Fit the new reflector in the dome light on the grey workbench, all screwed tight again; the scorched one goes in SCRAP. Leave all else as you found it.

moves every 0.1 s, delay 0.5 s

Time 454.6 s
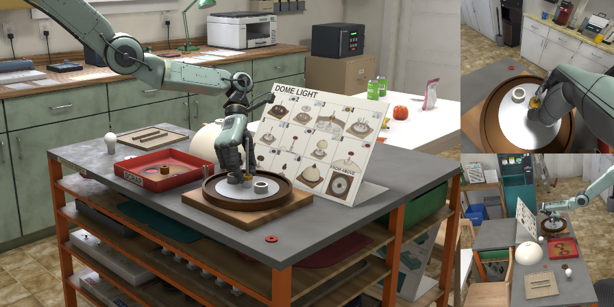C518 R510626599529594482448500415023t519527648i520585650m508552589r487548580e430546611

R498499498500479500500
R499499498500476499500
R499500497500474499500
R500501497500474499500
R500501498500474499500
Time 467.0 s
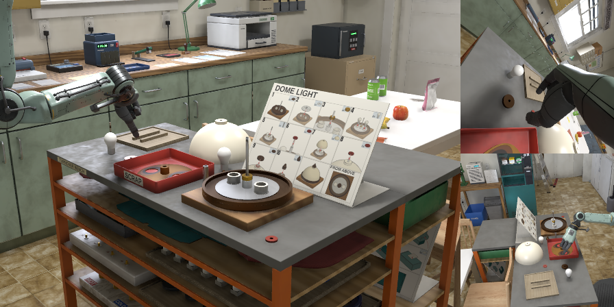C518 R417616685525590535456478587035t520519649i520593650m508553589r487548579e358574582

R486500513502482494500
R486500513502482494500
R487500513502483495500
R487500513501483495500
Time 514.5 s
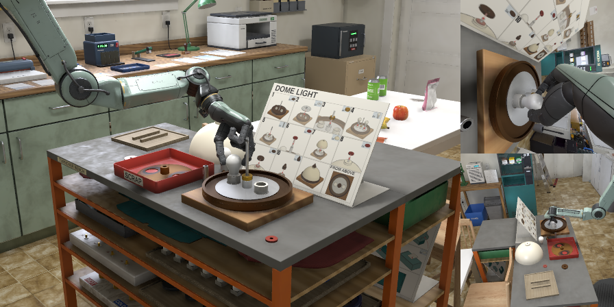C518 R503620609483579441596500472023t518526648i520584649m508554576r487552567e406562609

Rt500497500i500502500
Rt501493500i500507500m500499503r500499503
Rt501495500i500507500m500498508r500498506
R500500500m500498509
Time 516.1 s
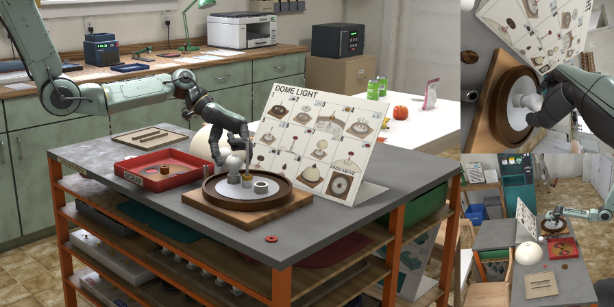C518 R502620610521579443593501536038t519517648i520595650m508553590r487549579e385572597

R499500498500481500500
R498501498500481500500
R498500497501481500500
R499500497501480500500
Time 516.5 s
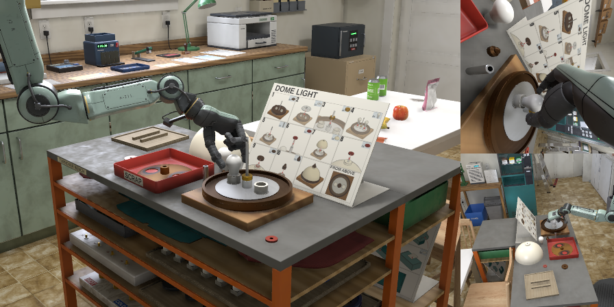C518 R501620610540579454575500566038t519517648i520595650m508553590r487549579e376574591

R499500497500479500500
R500500497500479500500
R500500497500478501500t500502500i500499500
R500501496500474501500t500504500i500497500
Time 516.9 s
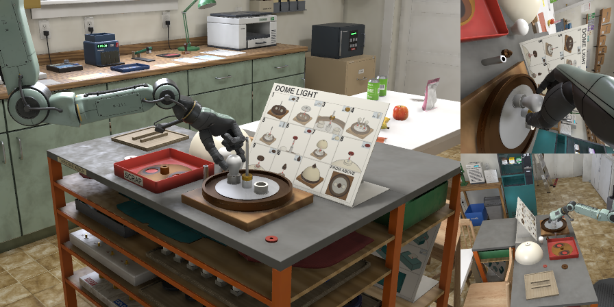C518 R501620609551579466555500583038t519517648i520595650m508553590r487549579e373574589

R500501496500471501500t500501500i500499500
R500501496500470501500t500503500i500497500
R501500496500470501500t500506500i500494500
R501500497500481501500t500510500i500491500
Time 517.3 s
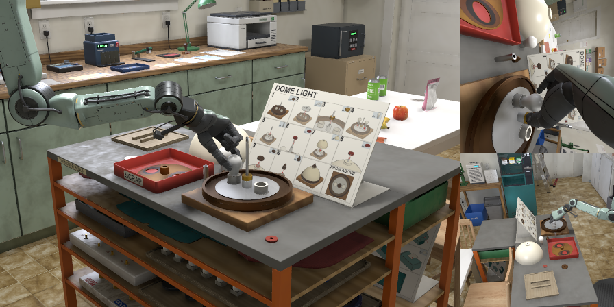C518 R501620609560579485525500597038t519517648i520595650m508553590r487549579e377573587

R500500499500493501500t500510500i500489500
Rt500501500i500499500
R499500500500502501500t501504499i501496499m500500498r500500498
R499501502500513501500t501509498i501492498m500500496r500500496
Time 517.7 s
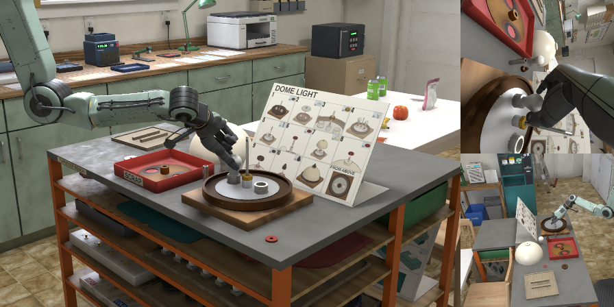C518 R501620609561578513480500598032t519521648i520592650m508553590r487549579e391570584

R499501504500524501500t501511498i501490498
R499501505499529500500t502512498i501489498m500500496r500500497
R499501505499531500500m500500496r500500497
R500501504500528499500m500500496r500500497
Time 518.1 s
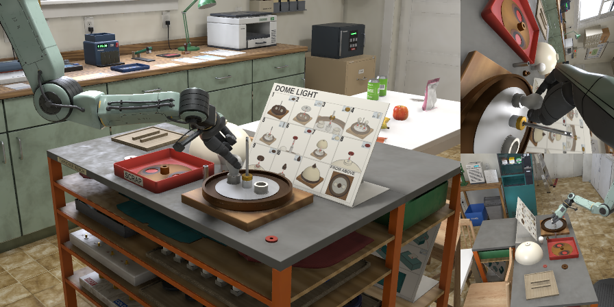C518 R501620608560578516475500597025t519526649i520586650m508553589r487549579e394570583

R500501503500524499500m500500496r500500497
R500501503500523500500m500500496r500501497
R501501503500521500500
R501501503500520499500m500500497r500501497
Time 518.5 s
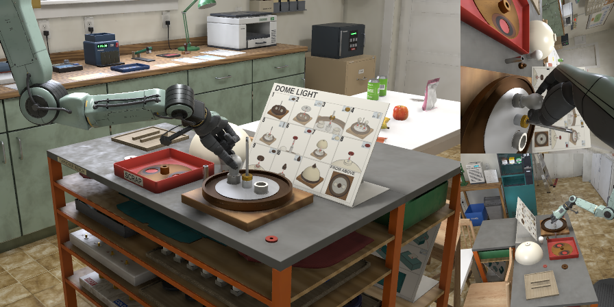C518 R501620609559579487521500598023t518527648i520584649m508553583r487549574e381573587

R501501503500520499500t503512498m500501497r500501497
R501501503500520500500
R502501503499519500500
R502501503499519500500r500501499
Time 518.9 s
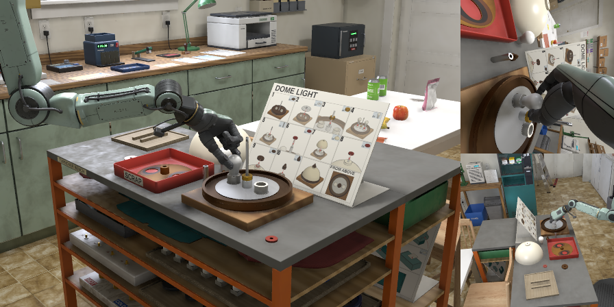C518 R501620609552579468552500585023t518527648i520584649m508553579r487550570e375574589

R502501503500521500500
R503501503500523500500
R503501502500525500500
R504501502499527500500
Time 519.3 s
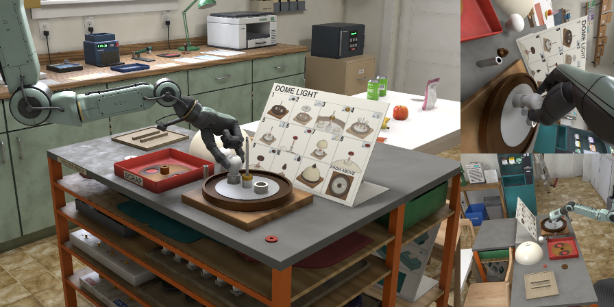C518 R502620609542579455573500569023t518527648i520584649m508554576r487551568e375574590

R504501502499530500500
R505501502500532500500
R505501501500532500500
R505501501499532500500
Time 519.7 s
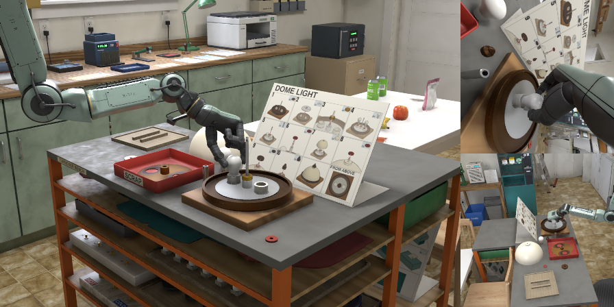C518 R502620609521579443594500535023t518527648i520584649m508554576r487551567e382572595

R505500500499530500500t503509499i501493499
R504500500500519500500t501503500i500498500
R502500501500508500500t500499500i500501500
hold
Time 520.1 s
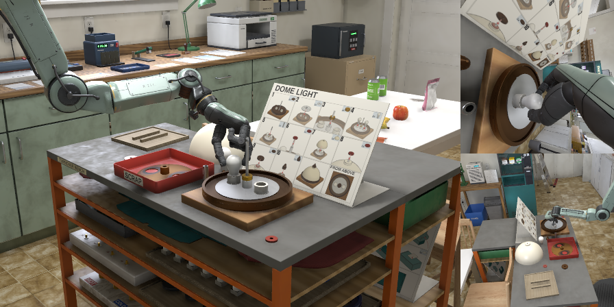C518 R502620609496579439600500494023t518527648i520584649m508554576r487552567e397567604

Rt501500500i500501500
Rt501499500i500501500
Rt501497500i500503500
Rt501493500i500507500m500499504r500499504
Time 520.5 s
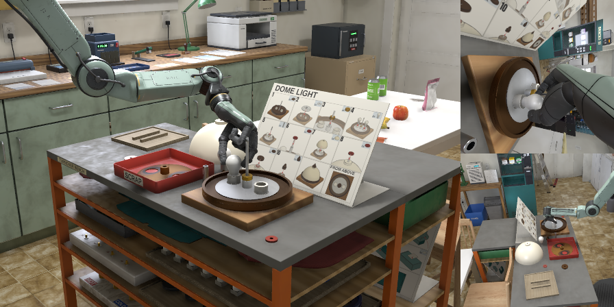C518 R503620610478579443593500464026t517525649i520585649m508554576r487552567e410560611

Rt501495500m500499508r500498506
Rt501497500m500498509r500499507
R500500500500498500500m500500507r500499507
R498500500500487500500m500500506r500499506
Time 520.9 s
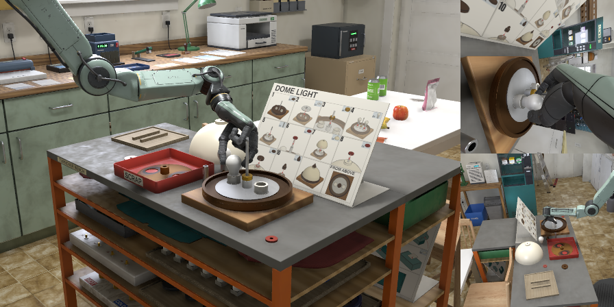C518 R503620610478579443593500464029t518523649i520587649m508554576r487551567e410560611

R495500500500475501500t501499500i500501500r500499505
R494500499500470500500t501498500i500502500r500499503
R495500499500469499500t500498500
R495501499500469500500t500499500
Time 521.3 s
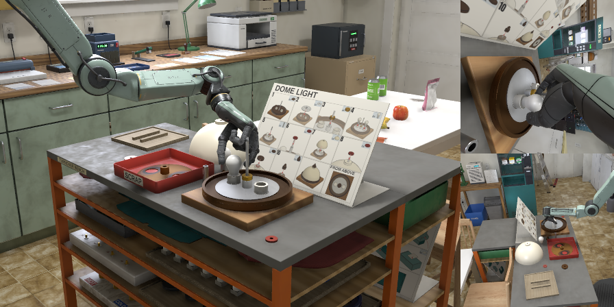C518 R503620610481579442595500468034t519519649i520593649m508552586r487550576e409560611

R496501499500469500500
R496500499501471500500
R496500498501474500500
R497500497501476499500
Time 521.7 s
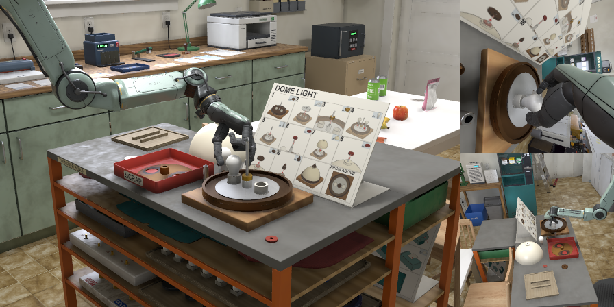C518 R502620610508579439599501514037t520517649i520594649m508552589r487548580e393569602

R498500497500478499500
R498500498500480500500
R499500498501481500500
R498501497501481500500
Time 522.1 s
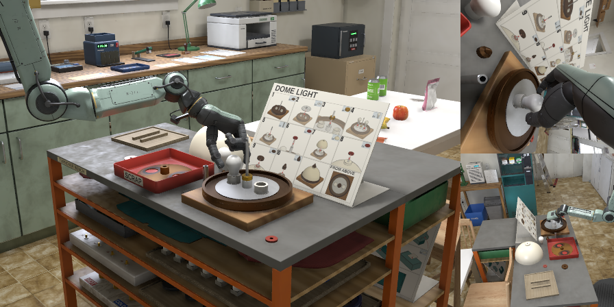C518 R502620610530579446587501550037t520517649i520594649m508552589r487548580e379573593

R498500497500480500500
R499500498500480500500
R499500497500480500500
R500500497500478501500
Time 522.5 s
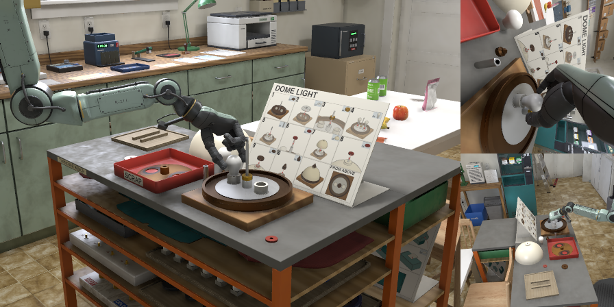C518 R501620609546579459567500575037t520517649i520594649m508552589r487548580e374574590

R500501497500477501500t500502500i500499501
R500501496500474501500t500504500i500497501
R500501496500471501500t500501500i500499500
R500500496501470501500
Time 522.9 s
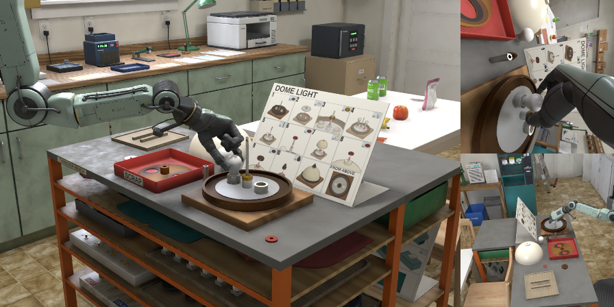C518 R501620609557579477537500593037t520517649i520594649m508552589r487548580e374574588

R500500496501471501500t500501500i500498500
R501500497500482501500t500505500i500494500
R501500499500494501500t500508500i500490500
Rt500511500i501489500
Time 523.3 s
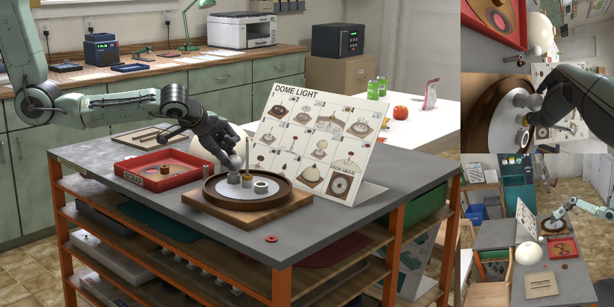C518 R501620609562579499501500600034t520520649i520593650m508552589r487548580e384572586

Rt500509500i500495500
Rt500499500i500499500
Rt501505498i501493498m500500499r500500499
Rt501512497i502486497m500500496r500500496
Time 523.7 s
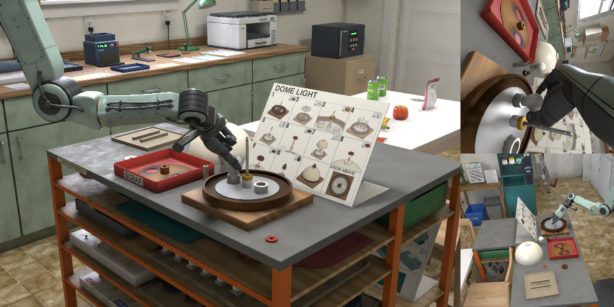C518 R501620608560578517474499596028t520523649i520588650m508552589r487548580e394570583

R499501500499502500500t502517496i503482495
R499501501499514500500i502483496m500500496r500500496
R499501503500526501500t502517497i503482496m500500496r500500497
R499501504500530500500m500500496r500500497
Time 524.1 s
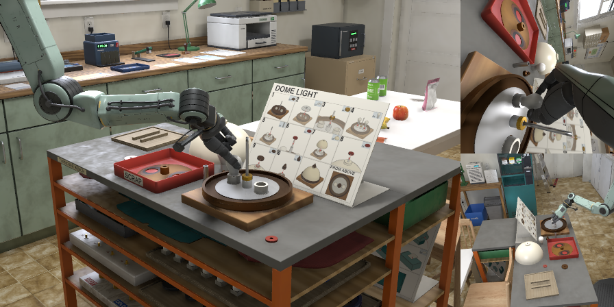C518 R501620608559579517474499596023t519526648i520585650m508552589r487548579e394569583

R500501504499530500500m500500496r500500497
R500501503500527500500m500500496r500501497
R500501503500524499500
R500501503499523499500i502482496m500500497r500501497
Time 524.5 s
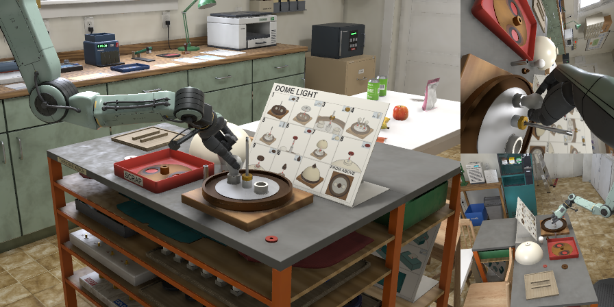C518 R501620609561579500500500600022t519527648i520584650m508552583r487548574e387572585

R500501503499522499500
R501501502500520499500m500501498r500501497
R501501502500519500500
R501501502500520500500
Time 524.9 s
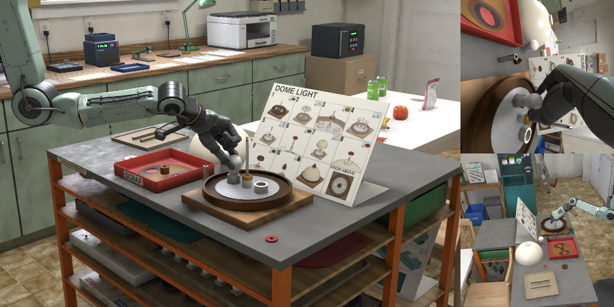C518 R501620609556579476539500592022t519527649i520584650m508552579r487549571e376574588

R502501502500520500500t503517496m500501499r499502499
R502501502499520500500
R502501502499521500500
R502501502500523500500
